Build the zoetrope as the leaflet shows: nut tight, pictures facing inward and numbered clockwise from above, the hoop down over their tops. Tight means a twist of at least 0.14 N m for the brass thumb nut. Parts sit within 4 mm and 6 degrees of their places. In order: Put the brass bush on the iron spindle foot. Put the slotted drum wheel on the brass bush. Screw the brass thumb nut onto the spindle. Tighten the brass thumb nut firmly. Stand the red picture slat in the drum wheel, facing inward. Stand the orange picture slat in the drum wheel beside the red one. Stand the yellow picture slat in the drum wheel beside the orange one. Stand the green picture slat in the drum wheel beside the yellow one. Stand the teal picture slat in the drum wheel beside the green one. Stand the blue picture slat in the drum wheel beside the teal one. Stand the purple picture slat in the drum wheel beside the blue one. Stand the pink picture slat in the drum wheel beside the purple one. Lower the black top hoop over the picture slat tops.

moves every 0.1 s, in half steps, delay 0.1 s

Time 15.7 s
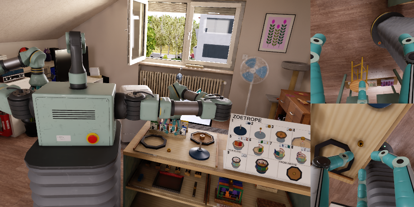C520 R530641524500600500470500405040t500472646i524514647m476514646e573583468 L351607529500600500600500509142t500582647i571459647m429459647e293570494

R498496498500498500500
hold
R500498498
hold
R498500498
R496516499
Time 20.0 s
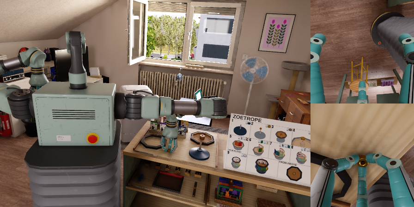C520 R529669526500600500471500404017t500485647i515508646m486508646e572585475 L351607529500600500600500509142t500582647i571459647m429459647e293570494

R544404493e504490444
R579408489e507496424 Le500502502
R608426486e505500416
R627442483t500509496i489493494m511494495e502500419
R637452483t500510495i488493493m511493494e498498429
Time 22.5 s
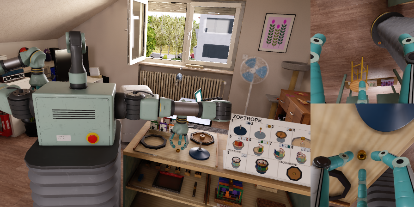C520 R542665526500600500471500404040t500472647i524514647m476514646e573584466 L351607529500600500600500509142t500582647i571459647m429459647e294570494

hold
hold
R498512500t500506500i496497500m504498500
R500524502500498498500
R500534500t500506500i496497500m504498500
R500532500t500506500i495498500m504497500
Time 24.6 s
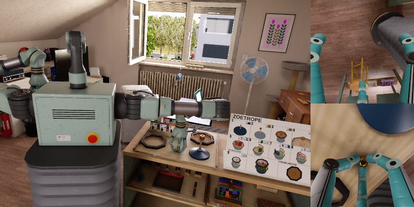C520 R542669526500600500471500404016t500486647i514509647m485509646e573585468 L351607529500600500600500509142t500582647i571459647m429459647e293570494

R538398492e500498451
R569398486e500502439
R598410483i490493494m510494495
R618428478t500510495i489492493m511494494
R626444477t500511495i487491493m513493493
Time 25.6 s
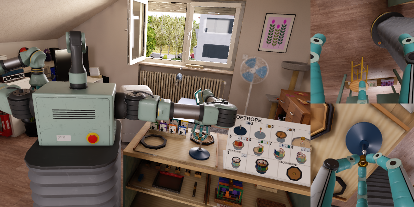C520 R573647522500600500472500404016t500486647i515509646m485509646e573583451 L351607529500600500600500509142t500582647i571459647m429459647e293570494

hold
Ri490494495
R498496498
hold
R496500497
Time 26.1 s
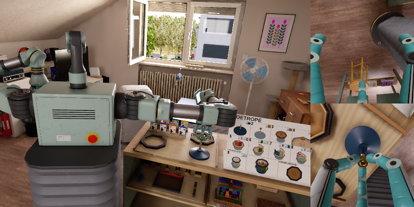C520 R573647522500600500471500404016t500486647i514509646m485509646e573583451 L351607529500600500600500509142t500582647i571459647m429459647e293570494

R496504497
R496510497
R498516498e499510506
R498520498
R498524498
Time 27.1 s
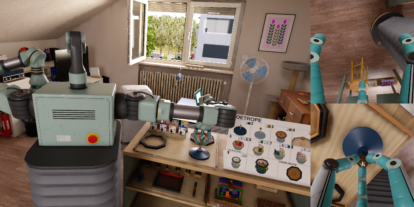C520 R573656522500600500472500404016t500486647i514509646m485509646e573585452 L351607529500600500600500509142t500582647i571459647m429459647e294571494

R498534498
R498524498
Ri491493495m509494495
R498504498
hold
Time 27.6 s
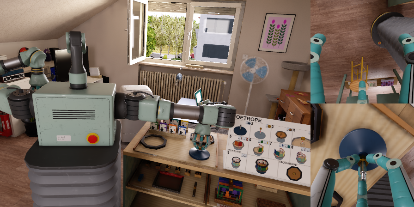C520 R573662522500600500471500404016t500486647i515509646m485509646e573585453 L351607529500600500600500509142t500582647i571459647m429459647e294571494

hold
hold
R498498498t500504498i495497498m505497498
Rt500501500i499500500m500500501
Rt500499500i501501500m499501500
Rt500497500i502501500m498501500
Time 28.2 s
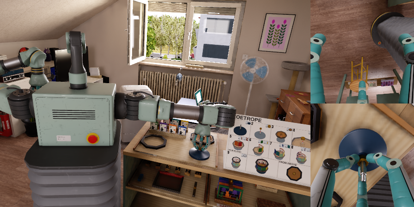C520 R573663522500600500471500404019t500484647i516510647m484509647e573585453 L351607529500600500600500509142t500582647i571459647m429459647e294571494

Rt500496499i503502499m497502499
Rt500491500i507504500m493504500
Rt500485500i512507500m487507500
Ri510505500m491505500
hold
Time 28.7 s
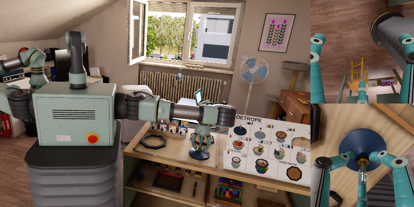C520 R573663522500600500471500404047t500468647i527516647m473516646e573585453 L351607529500600500600500509142t500582647i571459647m429459647e294571494

Rm498501500
hold
hold
R498482498
R498454498
R500424502e499496494
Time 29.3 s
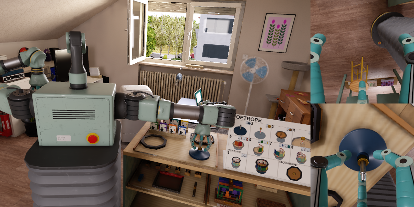C520 R573661522500600500472500404050t500467647i529516646m472516646e573585453 L351607529500600500600500509142t500582647i571459647m429459647e294571494

R504398513e501494504
R510410538
R520448572
R529490604
R535518624
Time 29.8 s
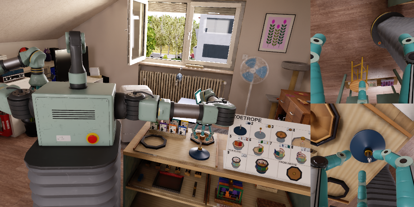C520 R576648530500600500472500404050t500467647i529516646m472516646e573583460 L351607528500600500600500509142t500582647i571459647m429459647e294571494

R538528630
R538530630
R537532626
R537536624
R529542602
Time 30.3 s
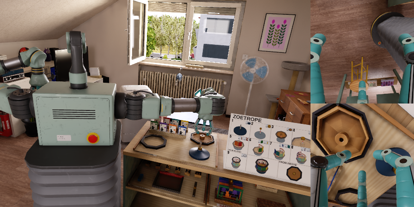C520 R583654556499600499471499404050t500467647i529516646m472516646e569584488 L351607529500600500600500509142t500582647i571459647m429459647e293570494

R520552571
R510548536
R504532513
hold
hold
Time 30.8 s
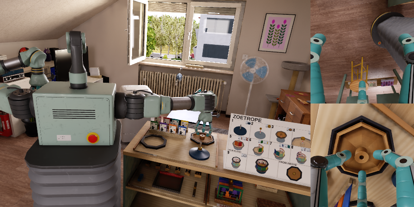C520 R586663565500600500471500404050t500467647i529516646m472516646e564587500 L351607529500600500600500509142t500582647i571459647m429459647e293570494

hold
hold
hold
R498510500t500505500i496498500m504498500
R498524500
R498534500t500505500i496498500m504498500
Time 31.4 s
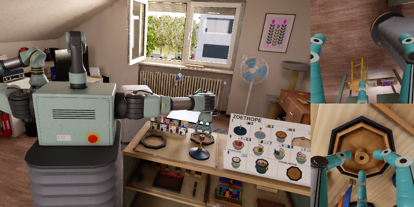C520 R586664566500600500472500404045t500470647i527515646m473515646e564588500 L351607529500600500600500509142t500582647i571459647m429459647e293570494

R496534497t500505500i496498500m504498500
R496522499t500505500i496498500m504498500
R496510497t500505500i496498500m504498500
Rt500505500i496498500m504498500
Rt500505500i496497500m504498500
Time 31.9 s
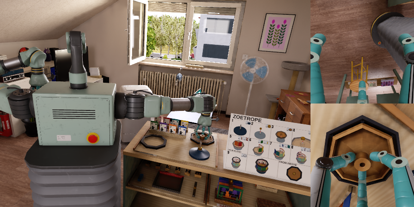C520 R586669566500600500471500404030t500478647i521512646m479512646e563590501 L351607529500600500600500509142t500582647i571459647m429459647e293570494

Rt500501500i496497500m504498500
Rt500505498i495497498m505497498
Rt500513494i485492492m514491492
Rt500521489i477487485m523487485
Rt500522488i475485484m525486484
Rt500521489
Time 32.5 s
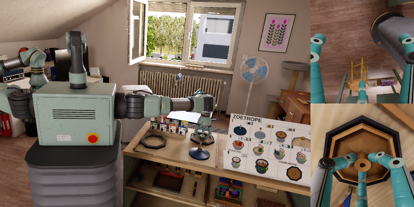C520 R586669566500600500471500404025t500481646i518511646m482511646e564590501 L351607529500600500600500509142t500582647i571459647m429459647e293570494

Rm524485485
hold
hold
R498492498
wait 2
R496494497
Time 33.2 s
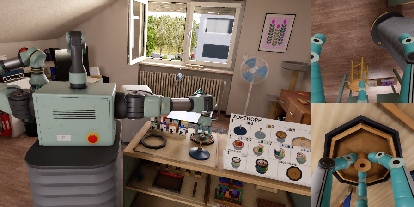C520 R586669566500600500471500404025t500481646i518511646m482511646e564590501 L351607529500600500600500509142t500582647i571459647m429459647e293570494

hold
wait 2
R498472498
R497446493
R491416472500502500500
R481398444500504500500
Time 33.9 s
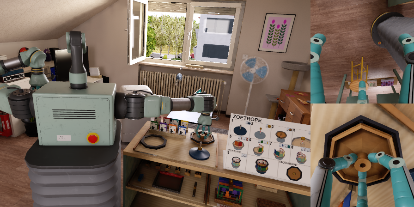C520 R586665566500600500472500404025t500481646i518511646m482511646e565588499 L351607529500600500600500509142t500582647i571459647m429459647e293570494

R473398412500508500500
R467406389500510500500
R461422373500512500500
R458438365500512500500
R457458361500512500500e516508363 Le501502504
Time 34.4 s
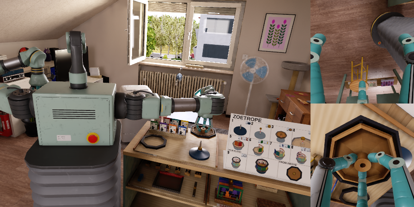C520 R581648548501600501466501406025t500481646i518511646m482511646e572583475 L351607528500600500600500509142t500582647i571459647m429459647e293570494

R458478359498512502500
R461492373498510502500
R467500397498508502500
R477500433
hold
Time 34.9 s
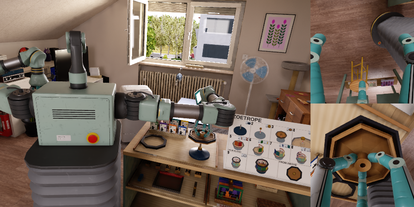C520 R574644524501600500460501408025t500481646i518511646m482511646e573585452 L351607529500600500600500509142t500582647i571459647m429459647e294571495

hold
R497496495
hold
hold
hold
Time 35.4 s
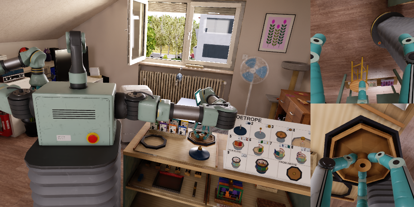C520 R573644522500600500459500409025t500481646i518511646m482511646e572585451 L351607529500600500600500509142t500582647i571459647m429459647e294571495

hold
R499498496
hold
Rm523484485
hold
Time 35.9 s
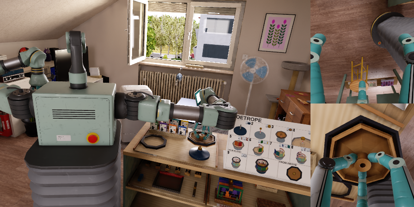C520 R573645521500600500459500409025t500481646i518511646m482511646e572585451 L351607529500600500600500509142t500582647i571459647m429459647e294571495

hold
R498500498
R498506498
R498512498
R500516500
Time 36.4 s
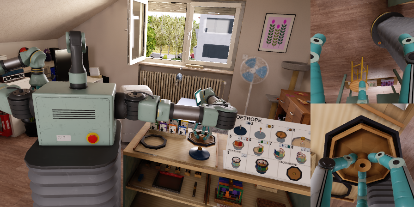C520 R573646521500600500459500409025t500481646i518511646m482510646e572585451 L351607529500600500600500509142t500582647i571459647m429459647e294571495

R498520498
R498522498
R498528498
R498532498
R498534498
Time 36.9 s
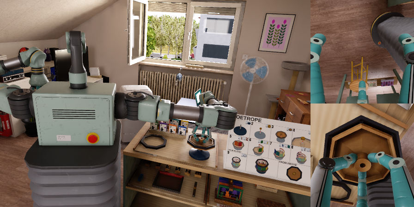C520 R573651521500600500459500409025t500481646i518511646m482510646e572585451 L351607529500600500600500509142t500582647i571459647m429459647e294571495

R498532498
R498526498e500512502
R498518498e500510500
hold
R498502498
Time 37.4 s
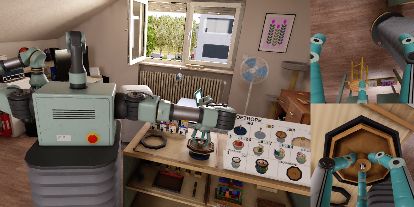C520 R573657521500600500459500409025t500481646i518511646m482510646e572587452 L351607529500600500600500509142t500582647i571459647m429459647e294571495

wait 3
Rt500516492i481489489m518488489
Rt500505498i493496497m507496497
Rt500499500i501500500m499500500
Rt500498500i502501500m498501500
Rt500497500i502501500m498501500
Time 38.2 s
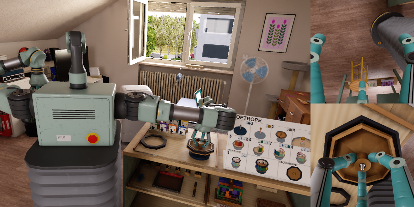C520 R573657521500600500459500409030t500478646i520512646m479512646e572587452 L351607529500600500600500509142t500582647i571459647m429459647e294571495

Rt500497500i503502500m497502500
hold
Rt500497500
hold
Rt500498500i501500500
R498492498
R498466498
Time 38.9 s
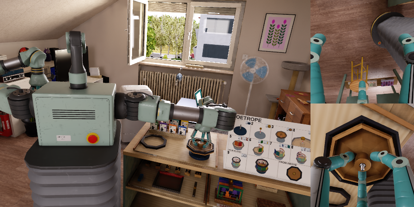C520 R573657521500600500459500409037t500473647i523513646m477513646e572587452 L351607529500600500600500509142t500582647i571459647m429459647e294571495

R496440501502498500500
R478432521502486500500
R458442545500472500500
R437464570500458500500
R424486586500450500500
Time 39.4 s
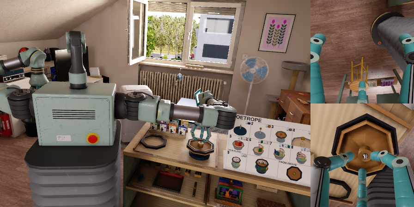C520 R570648525500600501467501406038t500473647i523513646m477513646e573585456 L351607528500600500600500509142t500582647i571459647m429459647e294571495

R419498593502444500500
R416502595504442499500
R417500593506442499500
R415498593508442499500
R417498593509442497500
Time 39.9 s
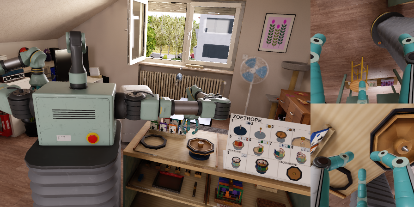C520 R554648544500600502504502400038t500473647i523513646m477513646e572583476 L351607529500600500600500509142t500582647i571459647m429459647e294571495

R416496595509444497500
R416496595509444495500e469490606 Le502500502
R416496595509444495500e463488605
R417496593509442495500
R417496593509442495500
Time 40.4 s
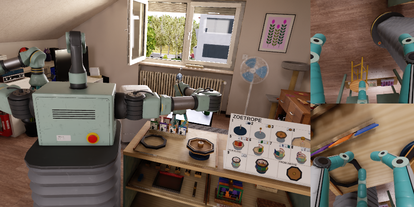C520 R538648563501600508541507409038t500473647i523513646m477513646e566581496 L351607529500600500600500509142t500582647i571459647m429459647e294571494

R417496593509442495500
R417496593509444493500
R419496593509444493500
R419498590510446492500
R432502577507452493500
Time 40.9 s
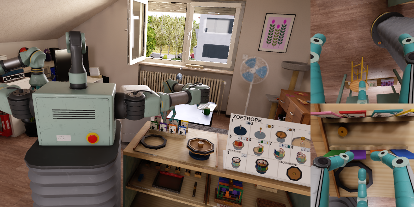C520 R523647581501599513572508432038t500473647i523513646m477513646e556580514 L351607529500600500600500509142t500582647i571459647m429459647e293571494

R447506560507464495500
R467506537505478497500
hold
hold
hold
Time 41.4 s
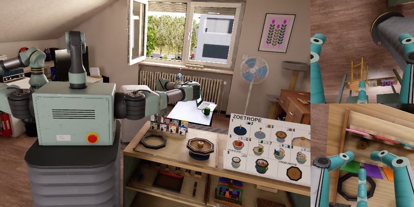C520 R514649592501599516585508448038t500473647i523513646m477513646e550580522 L350607529500600500600500509142t500582647i571459647m429459647e293571494

hold
R500498498500500500500
hold
Rt500504500i497498500m503498500
R502498502496506501500t500505498i494497498m506497498
R501500506489512502500t500503500i498499500m502499500
R502502514481522505500t500505499i493496498m506497498
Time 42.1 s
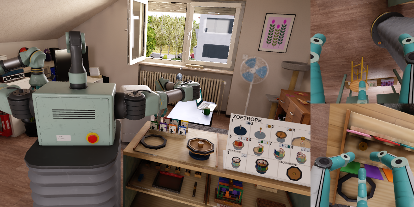C520 R514649592501599515584508447030t500477646i520511646m480511645e549581523 L350607529500600500600500509142t500582647i571459647m429459647e293571494

R503504519475530506500t500512495i486492493m514492493
R504504523473534503500t500502500i498499500m502499500
R502506523473532503500t500494502i506504503m494503503
R502516514482524501500
R499528506487516502500
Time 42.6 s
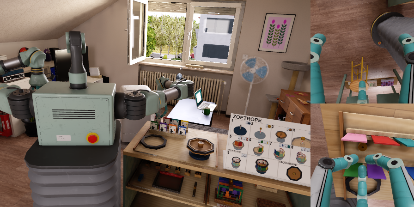C520 R515651596499600498571499430027t500478646i518511646m482510646e540581531 L350607529500600500600500509142t500582647i571459647m429459647e293571494

R500540500
R501548496
R499550496
R499552496
R499550496
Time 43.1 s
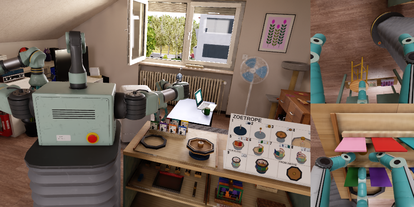C520 R515659596498600495569497427030t500476646i520512646m480511646e538586533 L351607529500600500600500509142t500582647i571459647m429459647e293571494

R499546494
R499532496
R501518496i501499500
Ri502499500
hold
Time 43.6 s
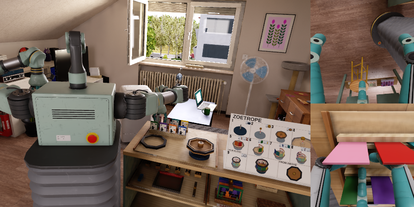C520 R515666596498600495569498427030t500476646i519513646m480511646e538589533 L350607529500600500600500509142t500582647i571459647m429459647e293571494

hold
Rt500501501i502498501
R502500498m499501501
R502504498
R500508498i502498500
R500510498
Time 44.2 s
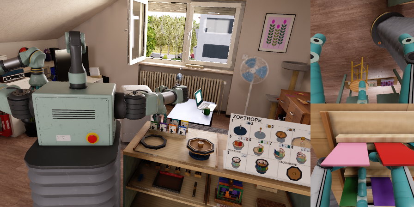C520 R515667596499600496569498427031t500477647i520512647m479512647e538590533 L350607529500600500600500509142t500582647i571459647m429459647e293571494

R500512498
R500514498t500499500
R500514498t500499499
R500514498
R500514498i502499499
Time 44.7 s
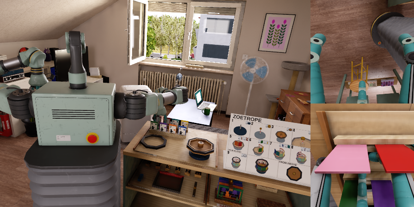C520 R515669596499600495568498427031t500476646i520512647m480512647e537591533 L350607529500600500600500509142t500582647i571459647m429459647e293571494

hold
Ri503499500m500500499
hold
Rm499501500
Rm498501500
Ri504499501
Rt500504500i500497500m502498500
Ri498497500m503498500
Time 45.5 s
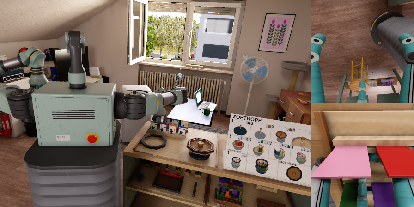C520 R515670596499600496568498427029t500477646i519512646m481511646e537592534 L350607529500600500600500509142t500582647i571459647m429459647e293571494

Rt500504500i497497500m500500501
Rt500504500i502500500m499501500
Rt500504500
Rt500501499i498497499m504498498
Rt500504497i492493497m510494496
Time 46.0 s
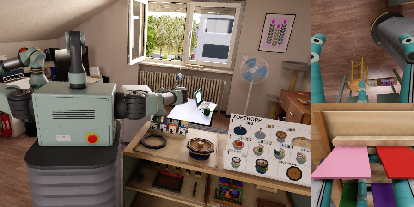C520 R515670596499600496569498427025t500482647i518512646m481511647e537592534 L350607529500600500600500509142t500582647i571459647m429459647e293571494

Rt500508496i488490494m514491494
Rt500510496i488491494m514492494
Rm514494494
hold
hold
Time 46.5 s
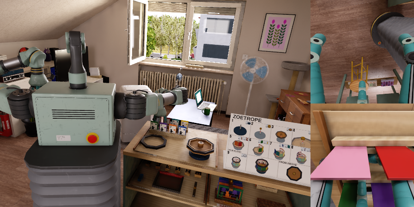C520 R515671596499600496569498427022t500482646i516511646m483510646e537592533 L350607529500600500600500509142t500582647i571459647m429459647e293571494

R500476498
R500448500
R502406502500500500500t500507496i491492495m511495494
R504376501t500509496i489492494m512494494
R514366488m513493494
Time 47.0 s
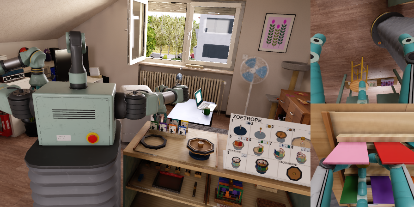C520 R515660596499600496569498427022t500482646i517510646m483510646e539586533 L351607529500600500600500509142t500582647i571459647m429459647e293571494

R526378468500498500500t500508496i490493495m511495495
R550416436500496500500t500507497i491494496m509496496
R571454407500494500500t500508496i489494495m510495495
R587482385498492500500t500509496i488493494m512494495
R590494378500492500500t500510496i487492494m512493494
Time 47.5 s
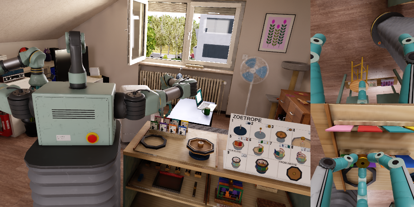C520 R525645585499600496571498429022t500482646i517510646m483510646e551577521 L350607529500600500600500509142t500582647i571459647m429459647e293571494

R591498376500492500500
R591500376500492500500
R591500374500492500500
R591500374498492500500
R591500374500492500500
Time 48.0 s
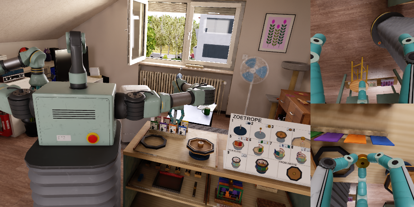C520 R545645558499600496575498434022t500482646i517510646m483509646e566579496 L351607529500600500600500509142t500582647i571459647m429459647e293571494

R591500376500492500500
R591500376500490500500
R591500376
R591500376500492500500
R588500379498492500500e506530373
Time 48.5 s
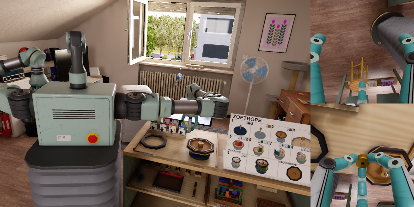C520 R563646535499600497578499438022t500482646i517510646m483509646e573584469 L351607529500600500600500509142t500582647i571459647m429459647e293571494

R577498394500492500500
R560498413
R538498444
hold
hold
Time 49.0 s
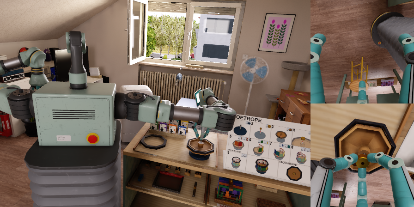C520 R573646521499600497580499440022t500482646i517510646m483509646e572588453 L351607529500600500600500509142t500582647i571459647m429459647e294571495

R501498496498498498500
hold
hold
R499496496500500500500
R498500498
R498504498502498500500
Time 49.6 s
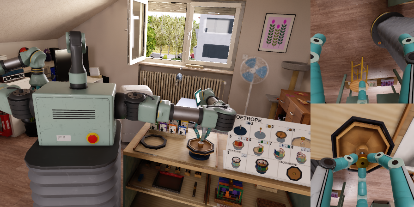C520 R573646521500600496581498441022t500482646i517510646m483509646e573588453 L351607529500600500600500509142t500582647i571459647m429459647e294571495

R498506498502482500500
R496506497500460500500
R496506497500424500500e500498500
R496504497500390500500
R496506497500364500500
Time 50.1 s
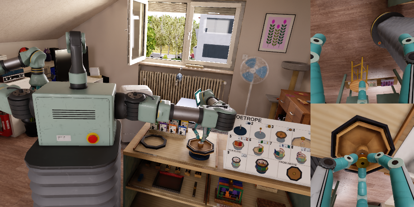C520 R573648521500600497592498462022t500482646i517510646m483509646e572587452 L351607529500600500600500509142t500582647i571459647m429459647e294571495

R499506496500352500500e500488498
R499506496500352500500
R499506496500364500500
R499504496500402500500
R499502496500444500500t501510495i487492493m512495495
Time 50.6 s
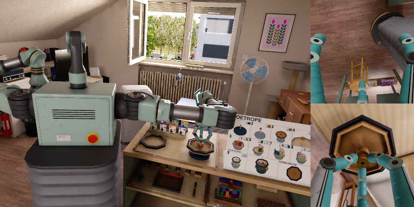C520 R572650521503600498585498552022t500482646i516511646m482508646e573584451 L351607529500600500600500509142t500582647i571459647m429459647e294571495

R501500496500476500500
Rt501510495i490488493m514499495
R501500496
Ri492486494m515500495
R500498498
